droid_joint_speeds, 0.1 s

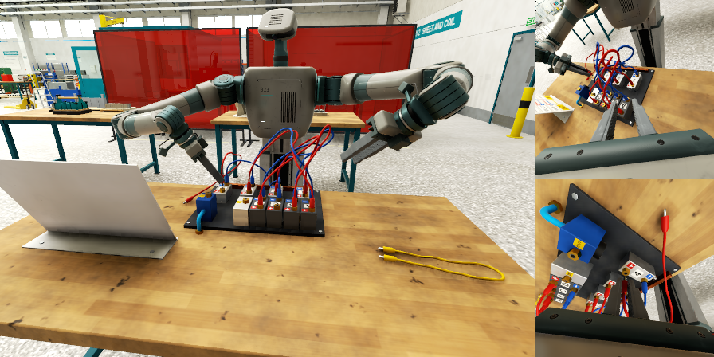R joints 60 56 -61 122 -75 82 123, 434 -181 967, -26 49 -83, -88 -47 0, 13. L joints 101 44 -105 73 -33 98 55, 584 244 1105, -50 -56 -66, -53 80 -28, 34. Torso joints 731. Base. Camera 1347 117 1327, -93 -12 -36, -13 99 0

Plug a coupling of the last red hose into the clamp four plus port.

[-0.01, 0.02, 0.00, 0.02, -0.01, -0.03, 0.04, 1.00, 0.00, 0.00, 0.00, 0.00, 0.00, 0.00, 0.00, 0.73, 0.000, 0.000, 0.000, 0.00]
